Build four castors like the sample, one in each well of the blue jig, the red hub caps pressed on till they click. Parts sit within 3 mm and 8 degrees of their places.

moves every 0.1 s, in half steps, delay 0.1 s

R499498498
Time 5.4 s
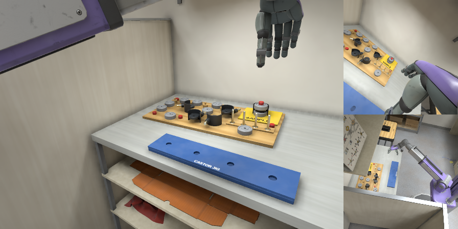C522 R550511367500600500557500582093t515490622i521603619m504605623r487605619l472601598e516468332

Rm500499500
Ri498500500m500485501r500493502l500498501
Ri496500500m500461494r500464501l501481507
Ri495500500m501442477r501441485l504457503
Rm502447465r503437465l509439482
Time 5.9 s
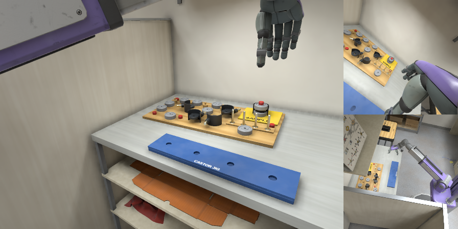C522 R550511367500600500557500582087t515490622i519603619m504580622r487585623l472592603e516468332

Rm502468470r505459461l509450468
Ri499500500r503483470
Rm501497493r501497490l503492483
Rm500499497r500499493l502498494
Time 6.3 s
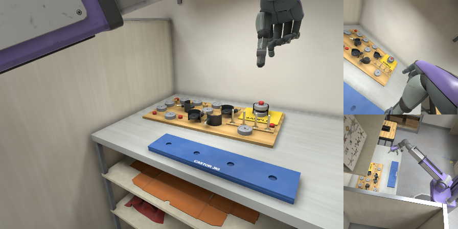C522 R550511367500600500557500582065t515490622i516603619m506537588r491532581l481533574e516468332

R501488502t500504500i500497501l501499497
R502470506t500508500i500494502
R511452518500498500500t500510500i499491503
R519438532500496500500t500511500i499490503
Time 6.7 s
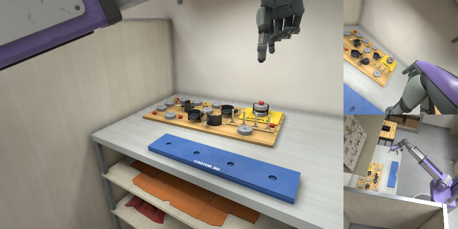C522 R551506368500600500557500582055t515497622i516598620m506536587r491532578l481532571e517464334

R528450544500496500500t500511500i499489502
R532476551500494500500t500512500i500489502
R535510555t500510500i500489501
R535536555502494499500t500508500i500490501
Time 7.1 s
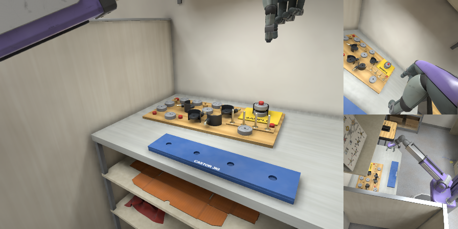C522 R558501378500600499554501584035t515510622i515585623m506536587r491532578l481532571e525458343

R533562555502494499500t500506500i500490500
R533582553502494499500t500504500i500490500
R533604553t500504500i500492500
R532616551499496498500t500506500i500492500
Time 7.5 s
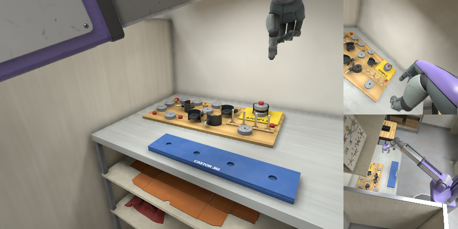C522 R565517390499600500550500586023t515516622i515573623m506536587r491532578l481532571e533472352

R533624553499494498500t500508500i500494500
R535624555502494499500t500508500i500493500
R534614551502496499500t500508500
R532604549501496498500t500504500
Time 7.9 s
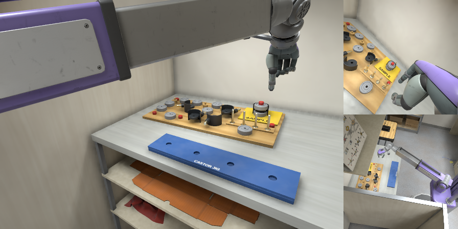C522 R571539400499600500547501588012t515524622i515566623m506536587r491532578l481532571e539488360

R525584541501496498500t500505500
R519564532500496500500t500502499i500498500
R511540520500498500500t501511497i502489498m500499498r500499497l501500498
R505518511t500502500i500501500m501500500r500500499l501500500
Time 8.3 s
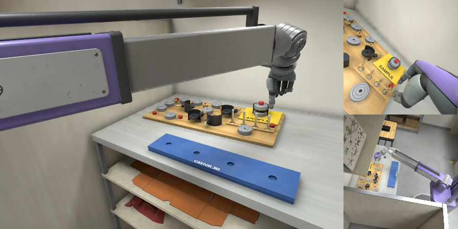C522 R577556408499600499545501589004t515530621i516562622m506536586r491532578l481532570e546506369

R501506502i500502500m500500501
Rt499497501i499506501r500500501
R499498498
hold
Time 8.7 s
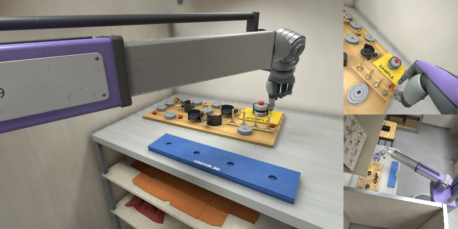C522 R577557409500600500545500589004t515531622i516564623m506536587r491531579l482532570e546507369

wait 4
R499494496
hold
hold
R498498499
hold
hold
hold
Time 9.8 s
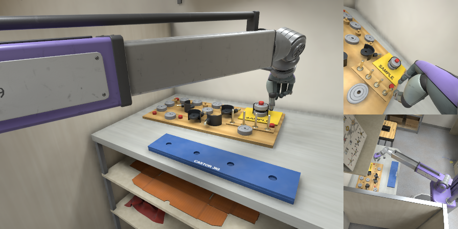C522 R577557408500600500545500589004t515531622i516564623m506536587r491531579l482532570e546506369

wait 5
R498502499
R498510499
R498526501
R498542501
R498550501
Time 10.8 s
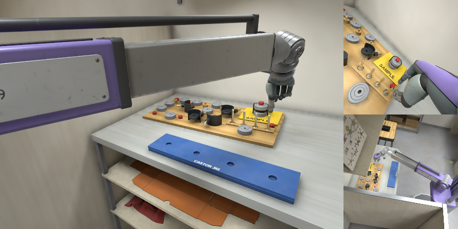C522 R577561409500600500545500589004t515531622i516564623m506536587r491531579l482532570e546511369

R498550499t500502500i500499500
R497536497t500505500i500496499
R497520495
R497506495t500505500i501497499
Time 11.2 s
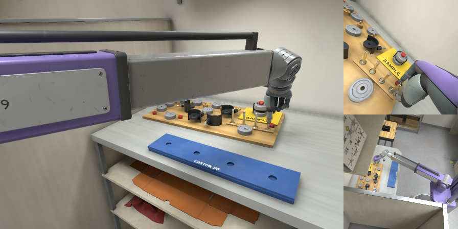C522 R577570409500600500545500589001t515534622i516562622m506536587r491531579l482532570e546518369

Rt500504500i500503500
Ri499504501
Rt500504500i499505501
Rt500504500m500500499
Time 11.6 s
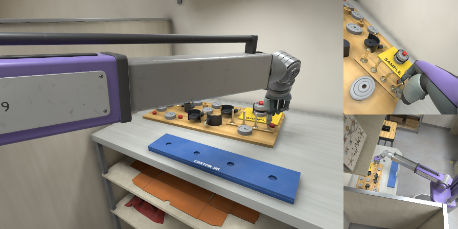C522 R576571408500600500545500589000t515538622i516564622m506536587r491531579l482532570e546518369

Rt500504500i500498500
Rt500504500i501496500
Rt500504500
Ri501495499
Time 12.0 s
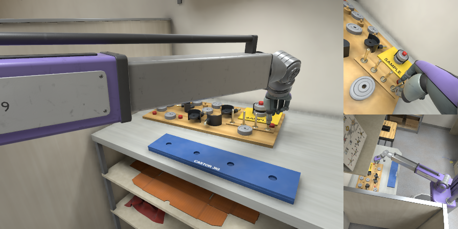C522 R576571408500600500545500589000t516540622i516563622m506537587r491531579l482532570e546518369

Ri500495499
Rt500502499i500499500
Rt500507497i500498500m500499499r500500498
Rt501511495i501494499m500498496r500499496l501499497
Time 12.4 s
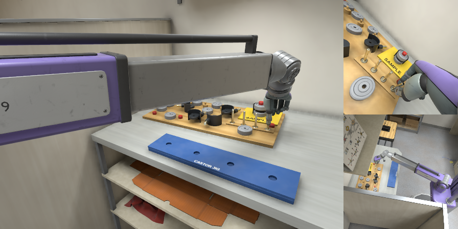C522 R576571408500600500545500589000t515540623i516561622m506537587r491531579l482532570e546518369

Rl502499496
Rt500510496i501493498m500498496r500499496
R499488498m501498496r500499496l502499496
R499470498t500509497m501498496r500499496l501499496
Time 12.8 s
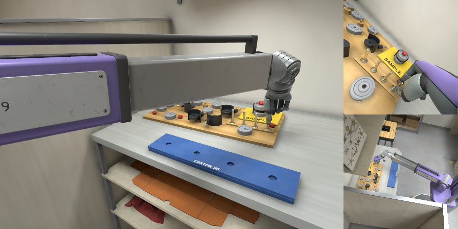C522 R576571408500600500545500589000t516541622i516560622m506536584r492531575l483531566e546518369

R496442493m501498496r500499496
R493412483m500498496r500499496l501500497
R484400457500498500500m500498496r500499496l501500497
R473408420
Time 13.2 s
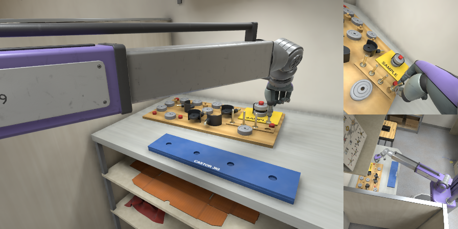C522 R576558406500600500545500589000t516541622i516560622m506536582r492529571l483530562e544505365

R460432389m500499496r500499496
R455462371m500499496r500500496l500501499
R453490363
R453508362m500499496l500501499
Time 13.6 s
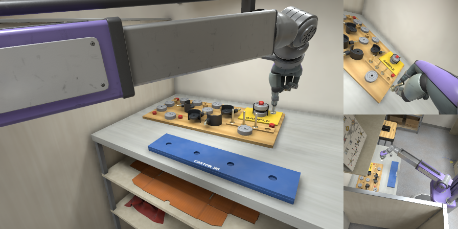C522 R568546384500600500544500590000t516542622i516560622m506535579r492529567l483530559e535497343

R454526365
R455546369m500499496r500500497
R462558388
R468564411m501499497
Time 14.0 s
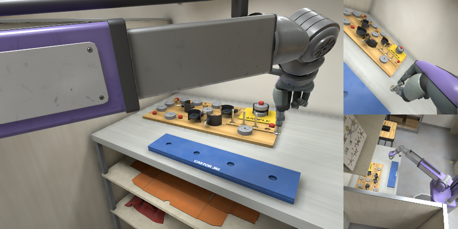C522 R559553357500600500544500590000t516542622i516560622m506535576r492529566l483531558e525504320

R480550441
R489532468m501499497
R494516487
hold
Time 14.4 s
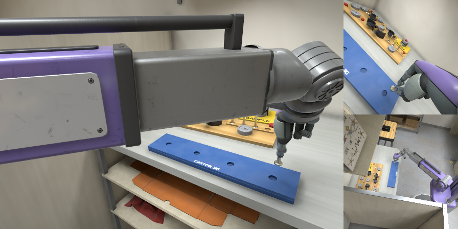C522 R555562347500600500544500590000t515542622i516560622m507534574r492529565l483531558e522511313

R499500498
hold
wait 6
R499500502
hold
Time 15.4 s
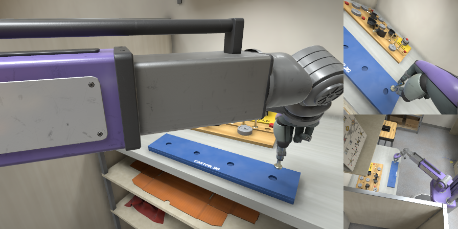C522 R555562346500600500544500590000t515542622i516560622m507534573r492529565l483531558e522511313

R500498500
hold
hold
hold
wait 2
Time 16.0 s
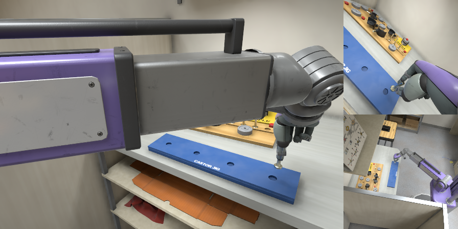C522 R555562347500600500544500590000t515542622i516560622m507534573r492529565l483531558e522511314

hold
R491506496506500490500
R484514494510500483500
R479520491515500477500
R481524491514500476500
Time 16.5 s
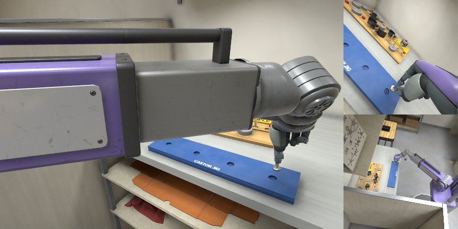C522 R553565346509599506544491590000t515542622i516560622m507534573r492529565l483531558e515515310

R483522492513500478500
R486520493510500483500
R491514496506500490500
R495510497503500495500
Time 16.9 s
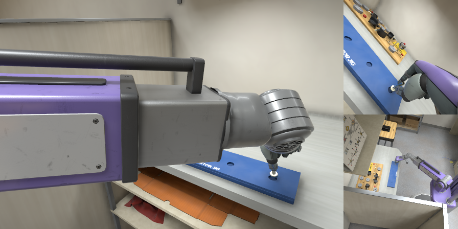C522 R551569345522597512542479588000t515542622i516560622m507534573r492529565l483531558e508522306

R495508497
R493508496t499508497i501492498m500499499
R493504496
hold
